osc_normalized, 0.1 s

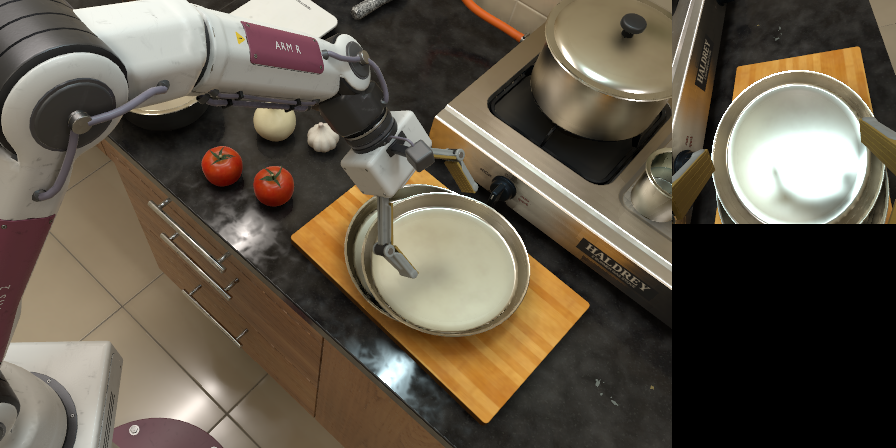R 252 -566 142, -33 -58 -74, -78 61 -12, 144. Camera -162 -362 866, 51 -7 -86, -4 -100 6

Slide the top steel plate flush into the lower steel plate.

[-0.069, -0.121, -0.029, 0.000, 0.053, 0.005, -1.00]
